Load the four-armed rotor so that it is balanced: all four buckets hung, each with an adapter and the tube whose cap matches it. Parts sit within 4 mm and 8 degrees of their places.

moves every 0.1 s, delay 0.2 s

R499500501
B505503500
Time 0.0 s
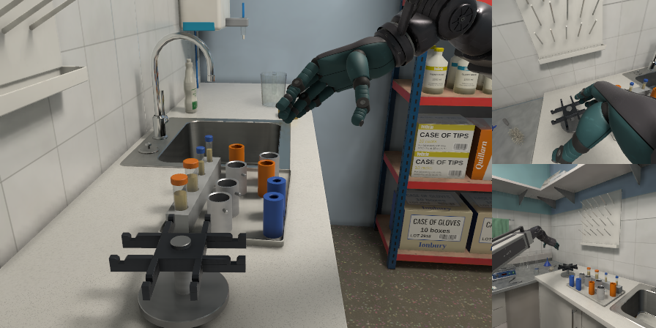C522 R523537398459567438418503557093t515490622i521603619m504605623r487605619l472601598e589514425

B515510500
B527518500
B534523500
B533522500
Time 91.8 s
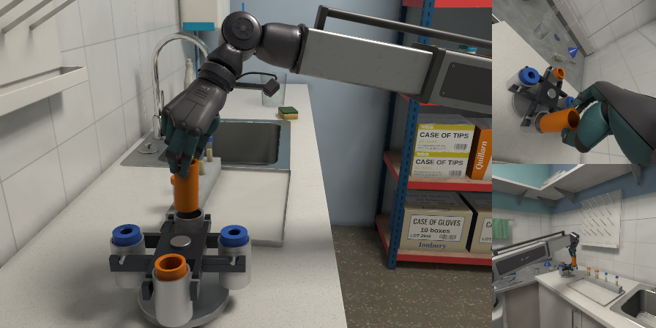C522 R473564419469595510464499407034t515521621i524571623m506570622r492528565l483531556e519522443

R500511501t502518496i498489498m500491498
R500517501
R500523501
R500529501
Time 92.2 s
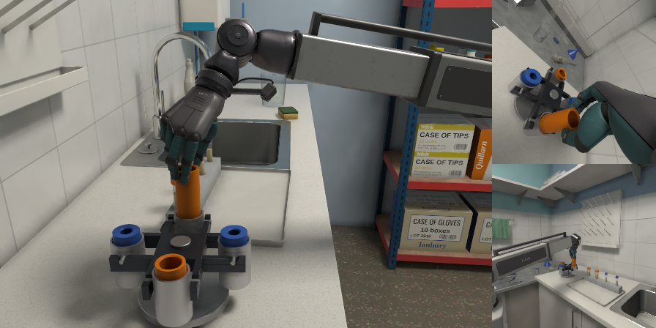C522 R473568419472596507464496407034t515521621i524570623m506570623r492528565l483531556e518525444

R500530501
R500525501
R500516501
R500508501
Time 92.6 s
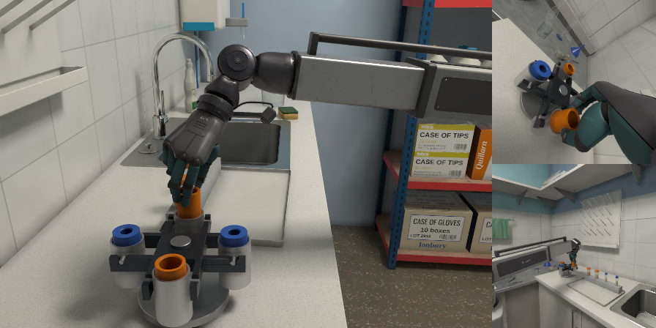C522 R473579419472596507464496407034t515521622i523570623m506570623r492528565l483531556e518534445

hold
hold
hold
R500500501t501509498i500494499m500495499
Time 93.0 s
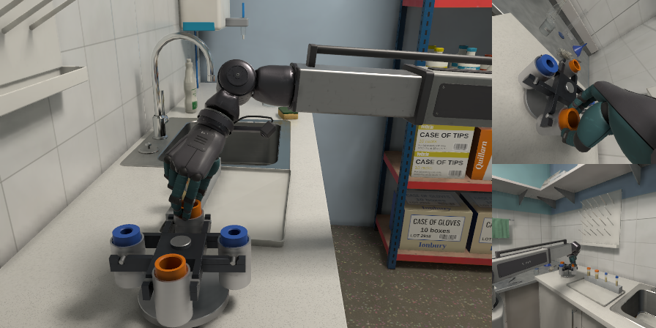C522 R473583419472596507464496407034t515521622i523571623m506570623r492528565l483531556e518538445

R500501501t499500500i500499500m500501500r500500501
Rt500499500i500501500r500500501
Rr500500499
Rt501499500i500501500m500501500r500500499
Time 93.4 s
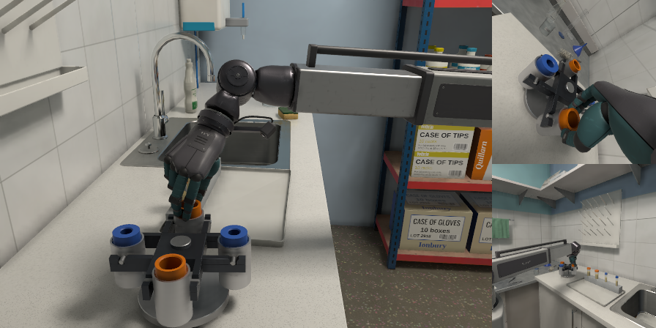C522 R473584419472596507464496407037t515520622i523571623m506572623r492528565l483531556e518538444

Ri500501500
Rt500495500i499506500m500505500r500500501
Ri500509499m500508499r500500504l500500502
Ri500508499m500505499r500502509l500500509
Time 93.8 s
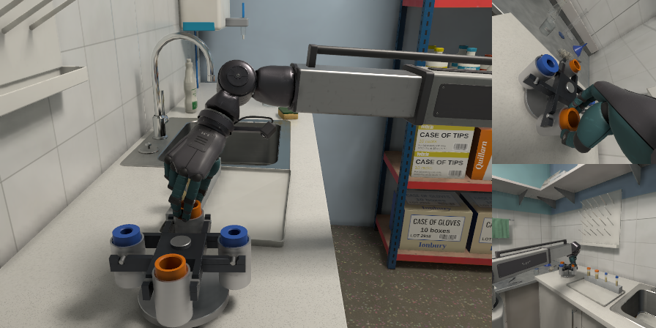C522 R473584419472596507464496407039t515519622i523573623m506573623r492528565l483531556e518539444

Rt499500500i501502500m500502500l499501511
R499498501t500502500r499502507l499501507
R499492501i500498500l499501504
R499486502m500499500r500501503l500501502
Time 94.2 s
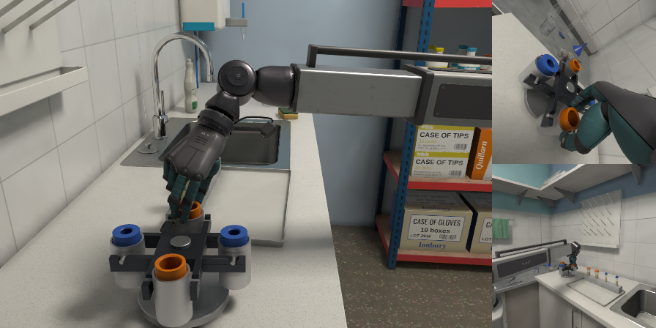C522 R473584419472596507464496407050t515515622i524581623m506579623r492530574l482531566e518539444

R497479511i500499500l500501504
R494477523501500501500i500498500m500498500
R491482536502500502500i500499500m500499500
R488490545502501503500t500505499i500497500m500496499r500500499l501500500
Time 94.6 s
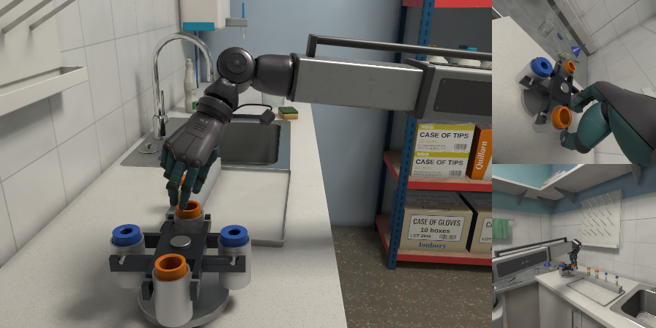C522 R472577421472596507464496407047t515516622i523579623m506579623r492531578l482532569e518534446

R486497550502501503500t500500501i500499500m500499500r499500500l500500501
R487500551502501502500t500501500i500499500m500499500
R488504547502501502500t500508499i500495500m500496499r500499497l501499499
R489507542502501502500t500501500i501500500m500501500r500500499l501500500
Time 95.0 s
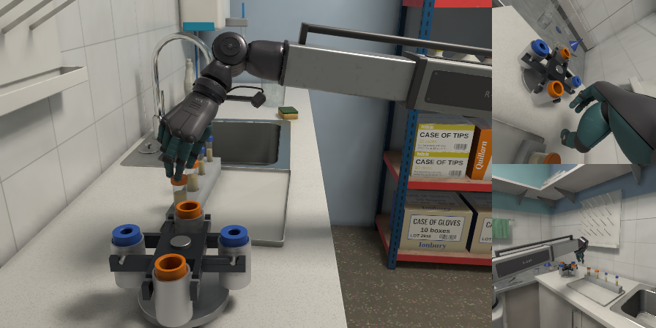C522 R467573440468594510464498407043t515518622i523576623m506576623r491531578l482532570e515530459

R492509530502500502500i500501500
R495510517r500500501
R498507507t500498500m500501500
hold
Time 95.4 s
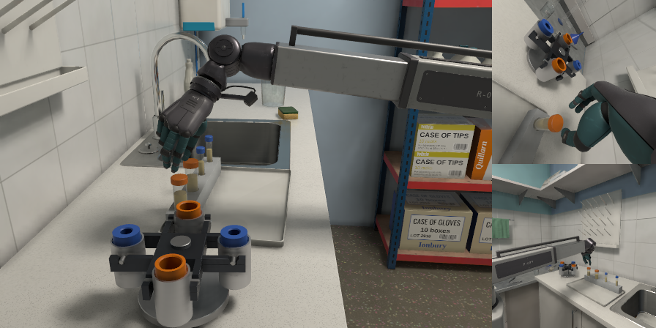C522 R463576455466593512463499407041t515520622i524576623m506576623r491531578l482532570e512532472

hold
hold
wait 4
R500506500
R500512500
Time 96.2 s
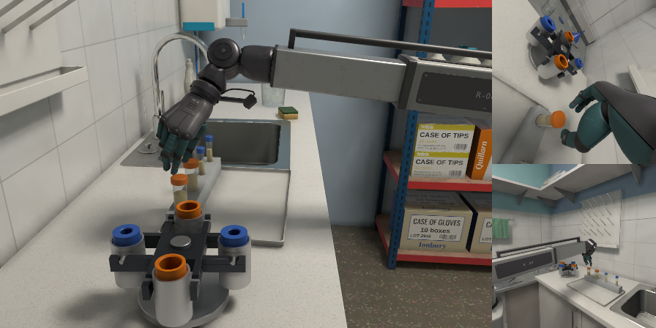C522 R463577456466593513463499407043t515519622i523576623m506577623r491531579l482532570e512533474

R500517500
R500518500
R500516500
R500513500
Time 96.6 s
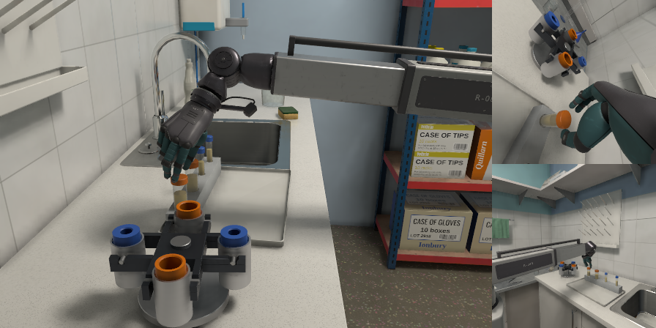C522 R463583456466593513463499407043t515519622i523576623m506577623r491531579l482532570e512537473

R500508500
hold
R499500501
Rt500504500i500497500m500497500
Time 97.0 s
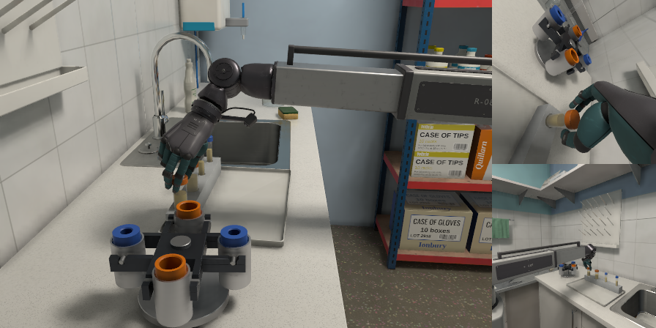C522 R463587455466593512463499407043t515519622i523576623m506577623r491531579l482532570e512542473

Rt500507500i500494500m500494500
Rt500510500i500491500m500491500
Rt500504500i500496500m500496500
Rt500498500i500501500
Rt501505498i500498499m500498499r500500498
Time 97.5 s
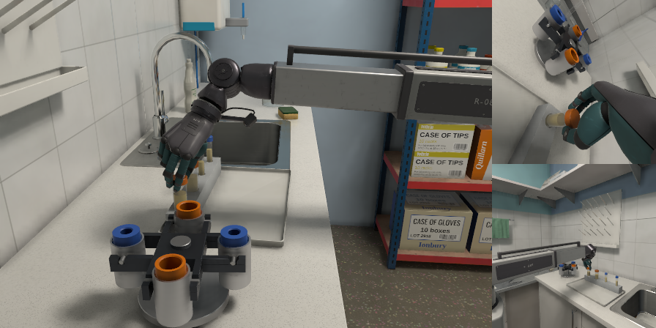C522 R463587456466593513463499407030t515525622i524570623m506571623r491531579l482532570e512542473

Rt501512497i499494499m500496499r500499496l501499497
Rt501516496i499492499m500494498l502499496
Rm500493498r500499496
Ri499491499r500499496l502500496
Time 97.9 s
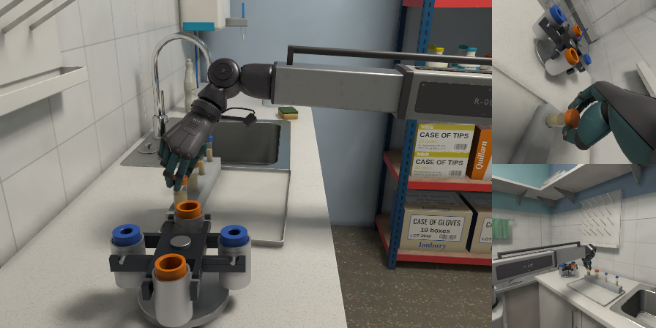C522 R463587456466593513463499407029t515526622i524570623m506570623r491531576l482532568e512542473

Rm499492498r500499496l501499496
Rr500499496l501499496
Ri499492498r500499496l501499496
R500496501m500493498r500499496
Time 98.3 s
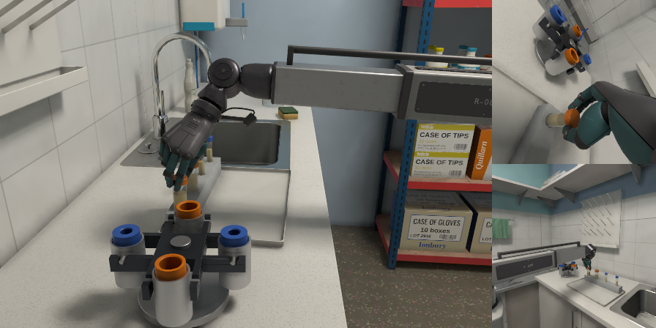C522 R463587456466593513463499407028t515526622i524569623m506570623r492529572l483531563e512542473

R500488500t501515496r500499496l500500498
R500476500r500499496l500501498
R500464500
R500454498r500500497l500501499
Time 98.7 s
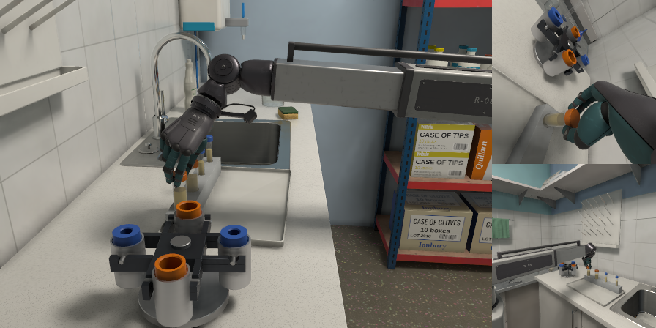C522 R463584455466593513463499407028t515526622i524569623m506569623r492528568l483530559e512540473

R500450494
R501451485500499500500
R502456474500498500500r500501497
R504465463500497500500
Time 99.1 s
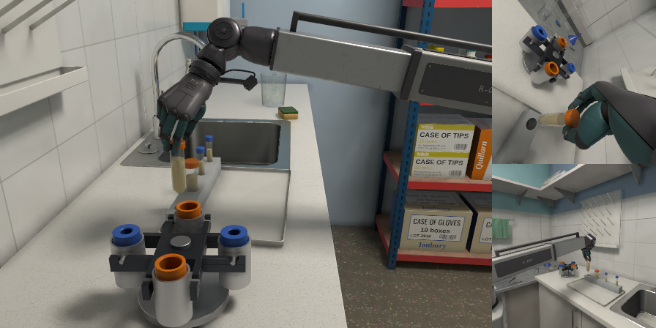C522 R464565453466593513463499407028t515526622i523569623m506569623r492528566l483531557e512525472

R505475455500496500500
R506484450500496500500
R505492448500496500500
R505497447500496500500
